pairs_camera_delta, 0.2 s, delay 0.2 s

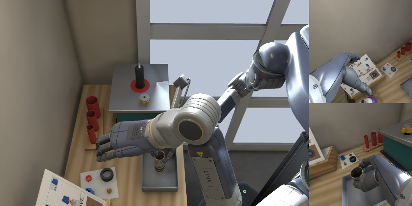R 20 216 1172, -43 90 8, -83 -43 35, 35, tips 16 18 124, 24 68 125, 7 68 125, -10 43 56, -22 42 51. L -59 105 672, -11 53 84, 99 16 2, 96, tips 15 12 123, 21 -106 124, 4 -106 125, -13 -107 122, -28 -104 102. Base. Camera 1163, 1 -64 -77

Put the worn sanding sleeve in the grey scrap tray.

R: position x=+1 y=+16 z=+18 rotation rx=+0.0 ry=-0.2 rz=-0.4 grip=-15 thumb thumb_x=+2 thumb_y=+30 thumb_z=-8 index index_x=-2 index_y=-15 index_z=-4 middle middle_x=-2 middle_y=-13 middle_z=-5 ring ring_x=+0 ring_y=+0 ring_z=+0 little little_x=+0 little_y=+0 little_z=+0 | L: position x=+0 y=+0 z=+0 rotation rx=-0.1 ry=+0.0 rz=+0.0 | base forward=+0 left=+0 turn_left=+0.0
